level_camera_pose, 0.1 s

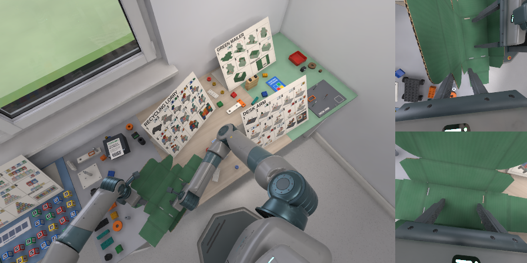R -204 1179 169, -36 90 24, 56 0 83, 100. L -362 1038 124, 8 100 -6, 82 -10 -56, 45. Base. Camera 1197, -7 91 41, 100 8 0
R449795292464590524556500583100 L409760281508600494582490444045 B500500500

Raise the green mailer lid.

R449796292465591524556500583100 L419760276506600506583499444030
